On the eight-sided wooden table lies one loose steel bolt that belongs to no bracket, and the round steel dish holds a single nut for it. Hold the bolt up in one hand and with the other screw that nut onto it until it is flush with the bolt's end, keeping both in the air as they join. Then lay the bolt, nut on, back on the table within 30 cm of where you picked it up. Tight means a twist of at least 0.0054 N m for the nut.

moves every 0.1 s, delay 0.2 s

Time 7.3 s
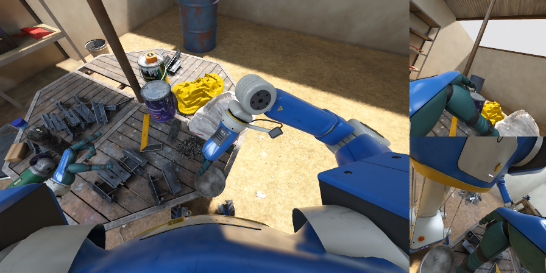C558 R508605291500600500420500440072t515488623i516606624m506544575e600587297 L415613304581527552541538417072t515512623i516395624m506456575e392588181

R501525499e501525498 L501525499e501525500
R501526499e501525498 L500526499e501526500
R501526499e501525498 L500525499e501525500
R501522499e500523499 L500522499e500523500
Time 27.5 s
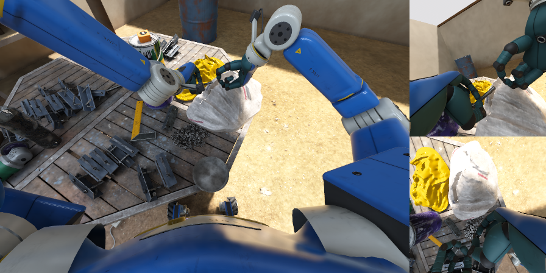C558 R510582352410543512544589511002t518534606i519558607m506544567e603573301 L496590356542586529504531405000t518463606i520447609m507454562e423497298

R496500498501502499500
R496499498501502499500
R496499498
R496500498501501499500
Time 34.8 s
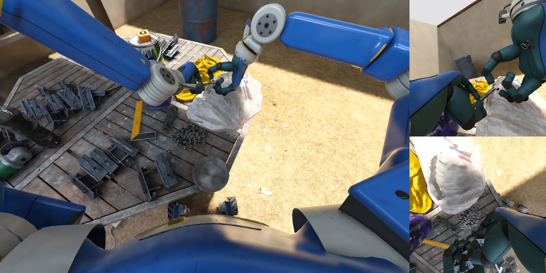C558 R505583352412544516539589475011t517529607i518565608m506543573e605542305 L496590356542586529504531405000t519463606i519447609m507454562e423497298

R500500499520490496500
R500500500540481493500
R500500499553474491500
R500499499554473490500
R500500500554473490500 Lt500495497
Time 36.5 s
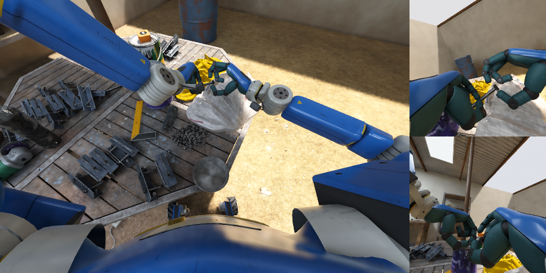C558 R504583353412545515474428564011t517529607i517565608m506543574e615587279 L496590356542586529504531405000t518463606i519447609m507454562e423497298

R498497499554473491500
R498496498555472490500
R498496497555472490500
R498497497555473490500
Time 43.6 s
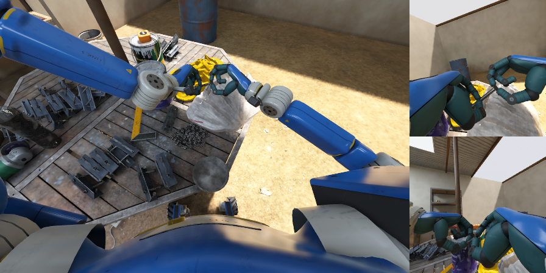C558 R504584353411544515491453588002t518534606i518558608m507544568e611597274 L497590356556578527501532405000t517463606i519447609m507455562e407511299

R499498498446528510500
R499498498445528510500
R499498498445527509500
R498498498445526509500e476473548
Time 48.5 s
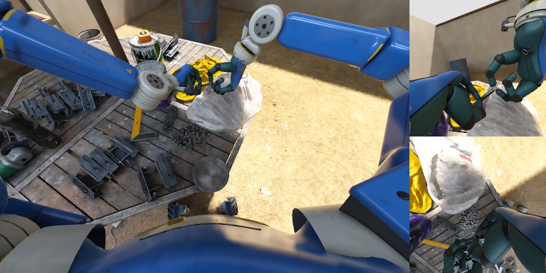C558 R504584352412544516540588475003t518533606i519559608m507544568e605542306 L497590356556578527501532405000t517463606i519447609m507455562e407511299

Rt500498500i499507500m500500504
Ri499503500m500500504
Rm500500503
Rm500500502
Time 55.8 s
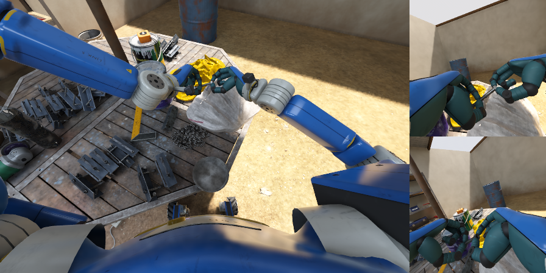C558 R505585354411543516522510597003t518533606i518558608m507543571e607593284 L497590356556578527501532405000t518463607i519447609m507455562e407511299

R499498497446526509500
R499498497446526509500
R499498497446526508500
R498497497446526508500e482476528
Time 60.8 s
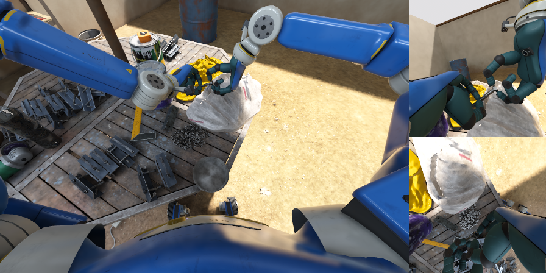C558 R504585352412544516539588475011t518528607i518564608m507543570e605539306 L497590356556578527501532405000t518462607i519447609m507455562e407511299

hold
Ri500499500
hold
Rm500500501
hold
R500499500508496499500
R501500500526487495500
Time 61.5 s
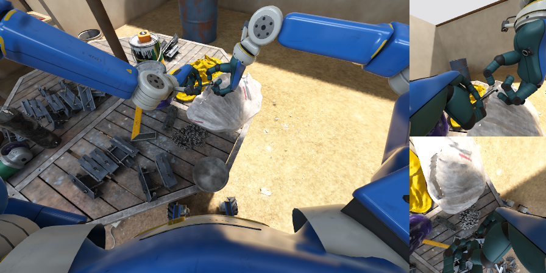C558 R504585352412544516539588475011t518528606i517565608m507543574e605539306 L497590356556578527501532405000t518462607i519447609m507455562e407511299

R501500500543479492500
R501500500553474491500
R501499500554473491500
R501499501555473490500
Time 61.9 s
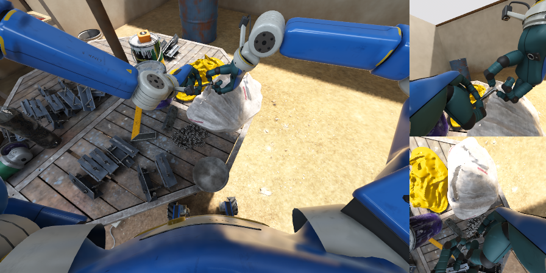C558 R504585353412544516547585526011t518528606i517565608m507543574e609538302 L497590356556578527501532405000t518462607i519447609m507455562e407511299

R501499501554474490500e517516484
R500499501555474491500
R500498502555474491500
R501498502554474491500
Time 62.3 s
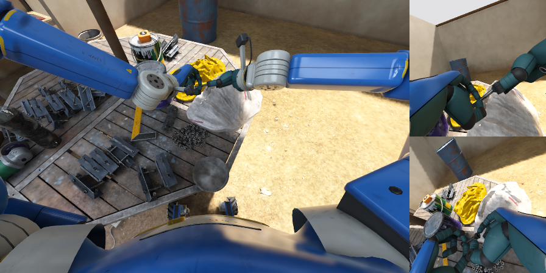C558 R505585353412544516534537587011t518528606i517565608m507543574e615544296 L497590356556578527501532405000t518462607i519447609m507455562e407511299

R501497502552475492500e512544479
R500497502551475492500
R499497501550475492500
R499499502548477492500
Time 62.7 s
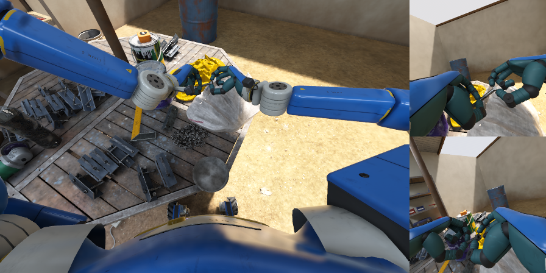C558 R504584354411544515501468595011t518528606i517565608m507543574e620560288 L497590356556578527501532405000t518462607i519447609m507455562e407511299

R502501503544480492500e469604467
R504501504544480493500e455594475
R504498503548478493500
R501497501553474492500
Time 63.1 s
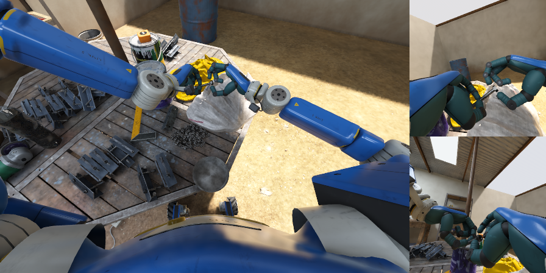C558 R504585354412545515470423556011t518528606i517565608m507543574e611594277 L497590356556578527501532405000t518462607i519447609m507455562e407511299

R499497499554473491500
R498497498555473490500
R498497497555473490500
R498497497555473490500
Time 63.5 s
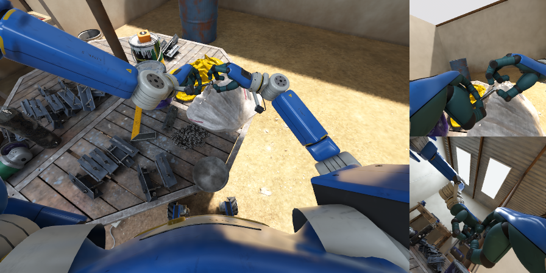C558 R505584355412544516454411492011t518528606i517565608m507543574e598604281 L497590356556578527501532405000t518462607i519447609m507455562e407511299

R498497497555472490500
R499498497554473489500e484469536
R499498497554473489500
R500498496554473489500
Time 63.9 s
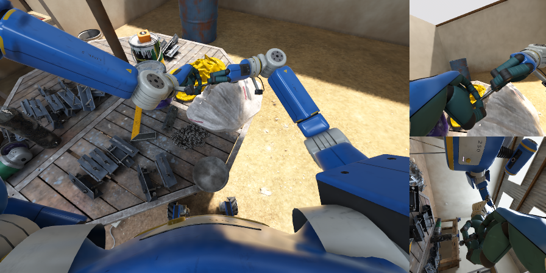C558 R504584354411543517464457417011t518528606i517565608m507543574e588593299 L497590356556578527501532405000t518462607i519447609m507455562e407511299

R500499497554473490500
R500499497555473490500
R500500497555473490500
R500499497554474490500
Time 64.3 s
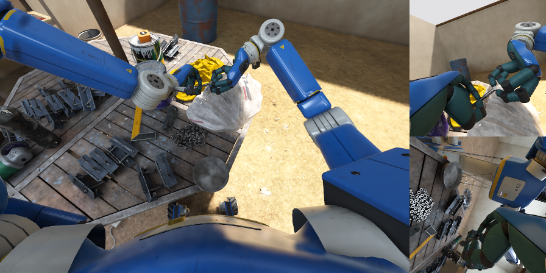C558 R504584354411543516496528404011t518528606i517565608m507543574e587583307 L497590356556578527501532405000t518462607i519447609m507455562e407511299

R500500498554474490500e511489500
R500499499554474490500
R501500499554473490500
R501500499554473490500
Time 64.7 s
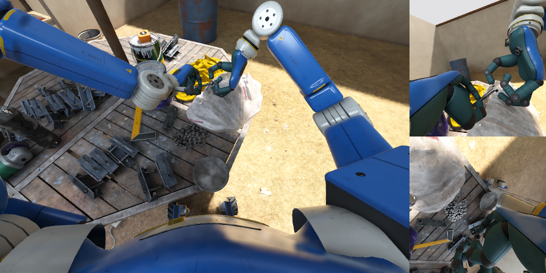C558 R504584353412544517531581451011t518528606i517565608m507543574e592578307 L497590356556578527501532405000t518462607i519447609m507455562e407511299

R501500499554473490500
R501500500554474491500
R501500500554474491500
R501499500554474491500e527511470
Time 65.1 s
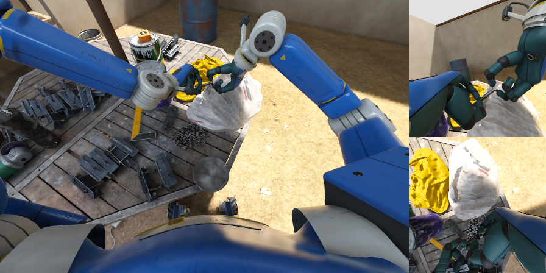C558 R505585353412544516546587518011t518528606i517565608m507543574e598576304 L497590356556578527501532405000t518462607i519447609m507455562e407511299

R501499500554474490500e524516467
R501499501555473490500
R500499501555474490500
R500498501554474491500e517515466
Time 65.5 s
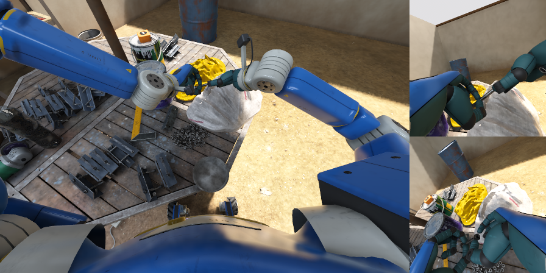C558 R505585354412544516533535588011t518528606i517565608m507543574e611581290 L497590356556578527501532405000t518462607i519447609m507455562e407511299

R500498501554473491500e509522469
R500499501555473491500e504519476
R500498502555473491500
R499497501555473491500e507471514
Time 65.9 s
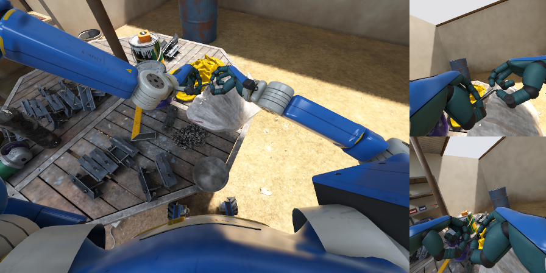C558 R505585354412545515498464593011t518528606i517565608m507543574e615587278 L497590356556578527501532405000t518462607i519447609m507455562e407511299

R499496501554473491500e504450532
R500496502545478494500e499451534
R501496501526488496500e497467523 Lt500492496
R500497499510495499500
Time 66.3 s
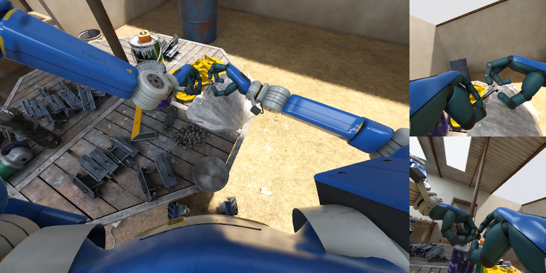C558 R504585355412544516468419550011t518528606i517565608m507543574e617578283 L497590356556578527501532405000t518462607i519447609m507455562e407511299

hold
hold
R499499499t500505500i501495500
hold
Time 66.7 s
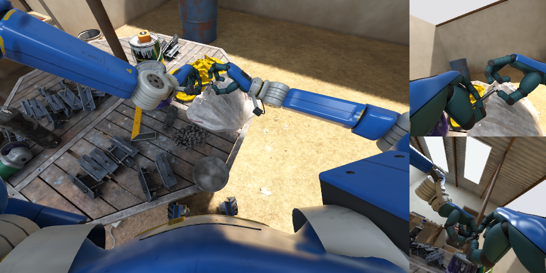C558 R505585355411543516464413535011t518528606i517565608m507543574e617570289 L497590356556578527501532405000t518462607i519447609m507455562e407511299

Ri501495500
R499499498t500502500i500495500
Rt500502500i500495500
Rt500498499i500499499
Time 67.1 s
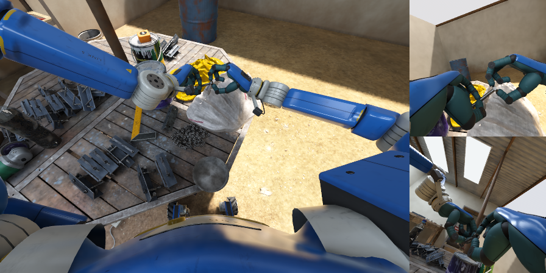C558 R505585355411543516464414535003t518533607i518559608m507543574e617570289 L497590356556578527501532405000t518462607i519447609m507455562e407511299

Rt500500498i500499498m500500498
R499498500490505501500m500500497
R499498500472515505500t500502499i500498499m500500497
R499499498458521507500m500500497
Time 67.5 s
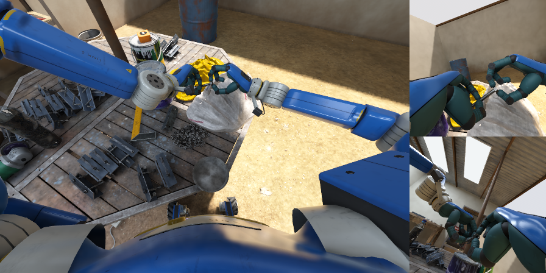C558 R505585355411544516464414535004t518532606i518558607m507543573e617570289 L497590356556578527501532405000t518463607i519447609m507455562e407511299

R499501495455521508500t500501500i500498500m500500497
R500500496459519507500e469579465
R501500498458521507500e458568476
R501499499454524508500e457548493
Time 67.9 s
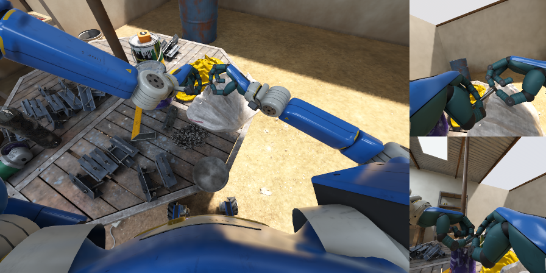C558 R504585354411544515487447584002t518533606i518558608m507543569e612594275 L497590356556578527501532405000t518462607i519447609m507455562e407511299

R501499498449527509500
R500499498447528509500
R499498498446528509500
R498498498446527509500
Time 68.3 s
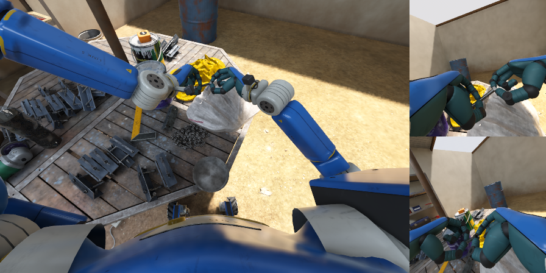C558 R505585354411543515517500599002t518533606i518558608m507543569e600607274 L497590356556578527501532405000t518462607i519447609m507455562e407511299

R498498497446526509500e466483547
R498499497445526509500e483467547
R499498497445526508500e501454544
R500498499445526508500e511447539
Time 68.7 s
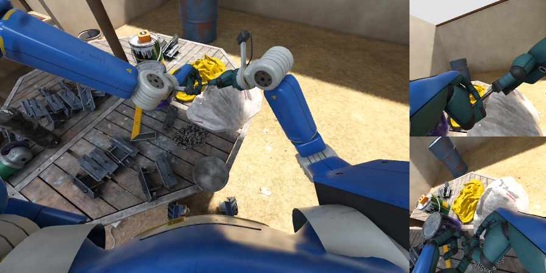C558 R504585353411542516543571555002t518533606i518558608m507543569e584603293 L497590356556578527501532405000t518462607i519447609m507455562e407511299

R500498499446526508500e514448531
R500497499445527509500e515452523
R500496499445527509500e511460516
R500496499445527510500e502478510
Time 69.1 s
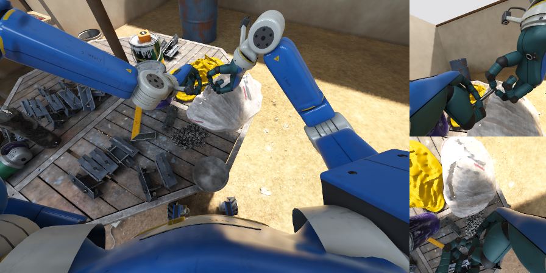C558 R504585353412544516540589479002t518533606i518558608m507543569e589583306 L497590356556578527501532405000t518462607i519447609m507455562e407511299

R499497500446527510500
R499498500445527510500
R499498500446526510500
R500498500446526510500
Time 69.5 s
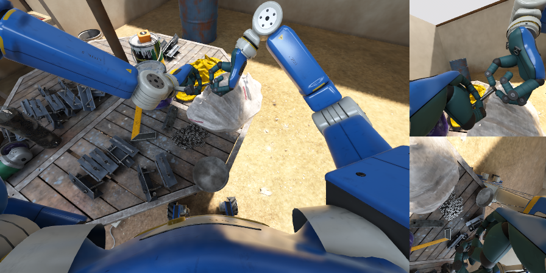C558 R504584353412544517510552415002t518533606i518558608m507543569e589580308 L497590356556578527501532405000t518462607i519447609m507455562e407511299

R500498501446527510500
R500498501446527510500
R500499501446527510500
R501499500446526510500e507533470
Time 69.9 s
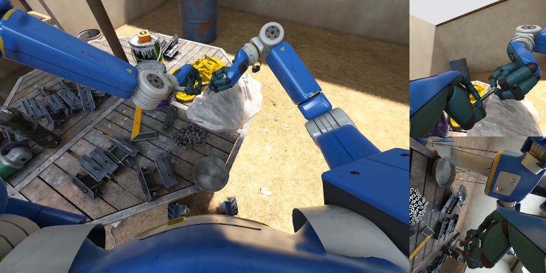C558 R504584353412544516478491403002t518533606i518558608m507543569e588586305 L497590356556578527501532405000t518462607i519447609m507455562e407511299

R501500500446526510500
R501499500446527510500
R501500500446527510500
R501500500446527510500
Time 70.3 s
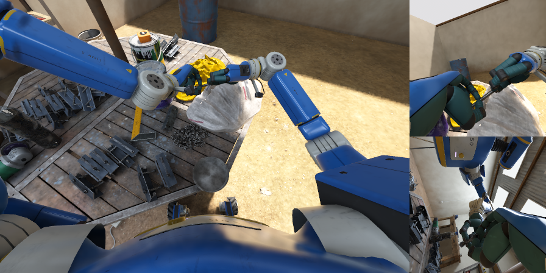C558 R504584354412544516454424454002t518533606i518558608m507543569e593600291 L497590356556578527501532405000t518463607i519447609m507455562e407511299

R500500499446527510500
R500499499446527510500
R499499498447527510500
R498498497448526510500
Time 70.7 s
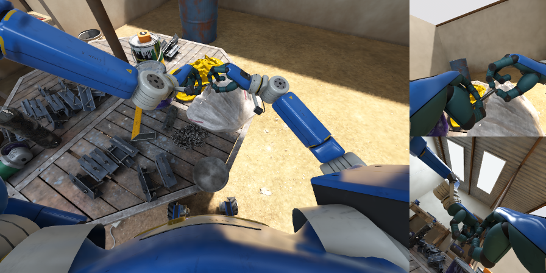C558 R504585355412545516462413532002t518533606i518558608m507543569e604601278 L497590356556578527501532405000t518462607i519447609m507455562e407511299

R498498497449525510500e540405527
R501500500447527510500
R502502501446528509500
R502501499445528508500
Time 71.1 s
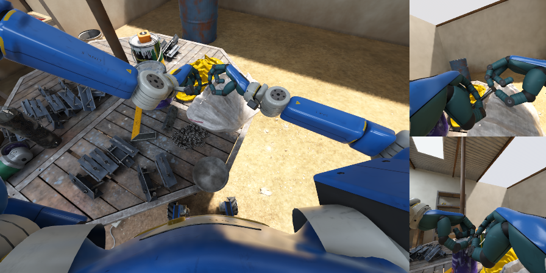C558 R503584354411543515488446584002t517533606i518557608m507543569e618578282 L497590356556578527501532405000t517462606i519447609m507455562e407511299

R501501497445527508500
R500500497445526508500
R499500497455521507500e486471520
R498499497473512504500
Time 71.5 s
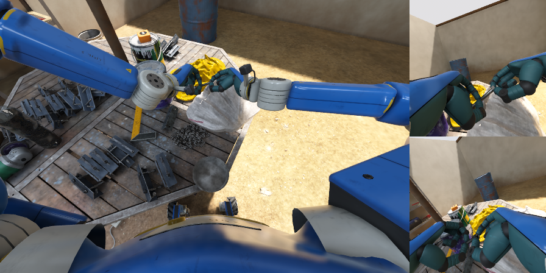C558 R504585354411543517529525592002t517533606i518558608m507543569e616550294 L497590356556578527501532405000t518462607i519447609m507455562e407511299

hold
hold
R500499499500500499500
hold
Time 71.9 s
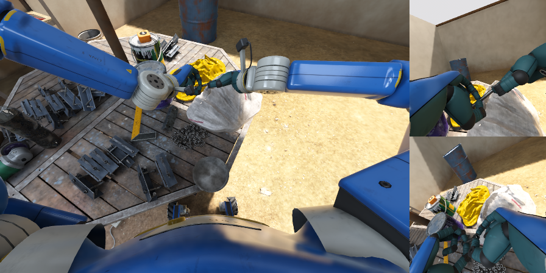C558 R504586353411543516537547580002t518533606i518558608m507543569e614546297 L497590356556578527501532405000t518462607i519447609m507455562e407511299

hold
R499498499488506502500
R499498498475513505500
R499497498466517506500
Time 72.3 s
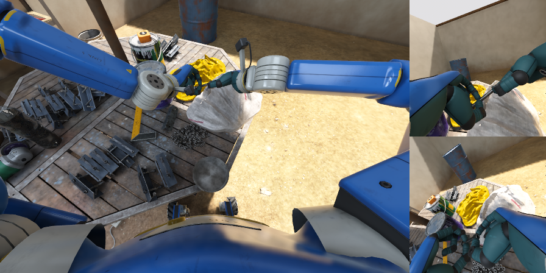C558 R504586353412544516539550577002t518533606i518558608m507543569e614546297 L497590356556578527501532405000t518462607i519447609m507455562e407511299

R498498498467516506500
R499498498478510504500
hold
hold
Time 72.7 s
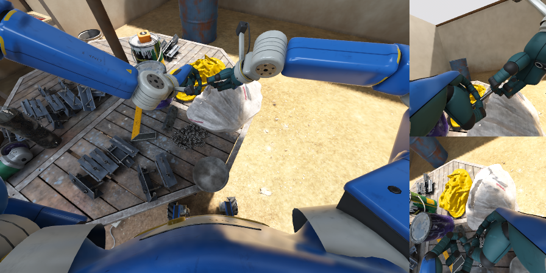C558 R504586353411543516546578542002t517533606i518558608m507543569e610543301 L497591356556578527501532405000t518462607i519447609m507455562e407511299

R499498499
hold
R499499500491505501500e496497504
R500498499475513504500
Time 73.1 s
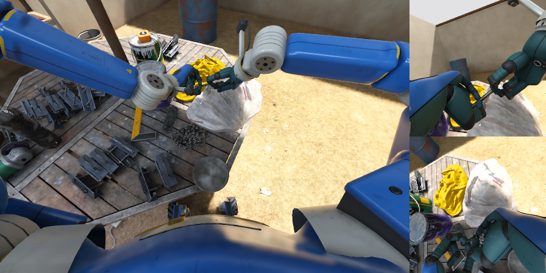C558 R504585353411544516546579541002t518533606i518558608m507543569e610543301 L497590356556578527501532405000t518462607i519447609m507455562e407511299

R499498499461519507500
R498497499455522508500
R498497499464517507500
R499497498480509504500
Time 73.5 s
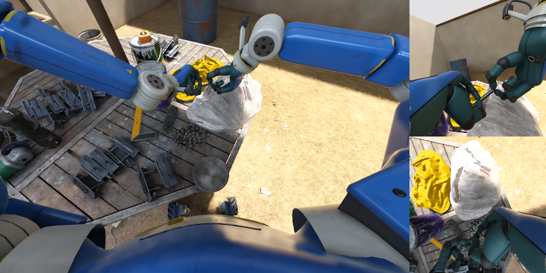C558 R504586353412544517543590494002t517533606i518558608m507543569e606543305 L497591356556578527501532405000t518462607i519447609m507455562e407511299

R500498498493503501500
hold
hold
R499499499483508503500e494500504 Le500501500
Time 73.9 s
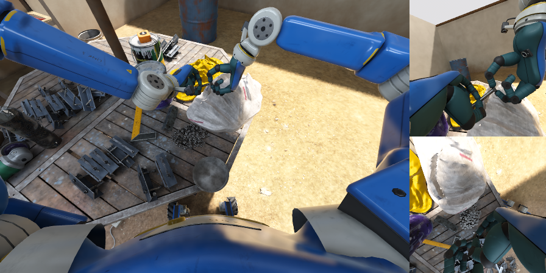C558 R504585353412544516539588474002t517533606i518558608m507543569e604544306 L497591356556578527501532405000t518462606i519447609m507455562e407511299

R499499499469515506500e491487506
R499498500472514505500
R500497501487507502500t501501500i501497498e495489503
hold
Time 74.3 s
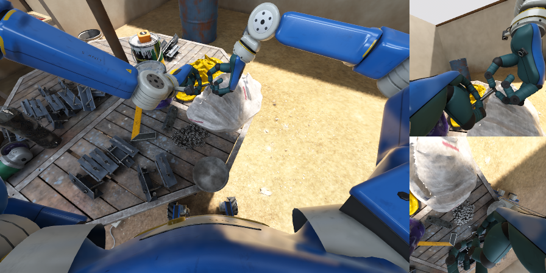C558 R504585353411544516529579446002t517533606i518557608m507543569e602540307 L497590356556578527501532405000t518463607i519447609m507455562e407511299

R500498499
Ri500498499 Lt501491495i502510493
Ri500499500 Lt502488493i503512491
Ri500500501 Lt501489494i502512492
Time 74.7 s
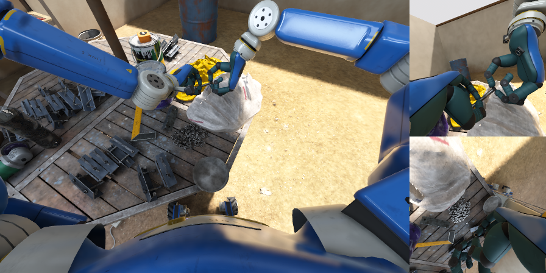C558 R504585353412544516528578444001t518534606i519556607m507543569e602540308 L497590356556578527501532405000t518463607i519447609m507455562e407511299

Rt500497500i500502500 Lt501491496i502509494
Rt500495501i500504500
Rt499493500i499508499m500500501 Lt501490494i502511492
Rt500496500i499508499m500500503 Lt501488493i501512491
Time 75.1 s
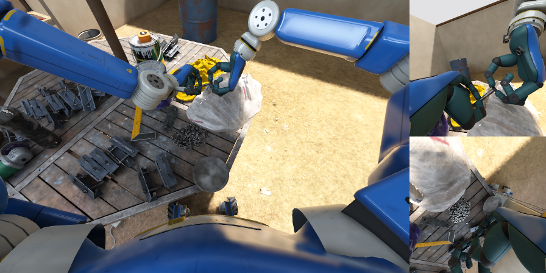C558 R504585353412544516528578444005t518531606i519559608m507543569e602540308 L497590356556578527501532405000t518462607i520447609m507455562e407511299

Rt500499500i499505500m500500504 Lt501492495i501509494
Rt500501500i499501501m499500504
Ri500499501
Rt500501500
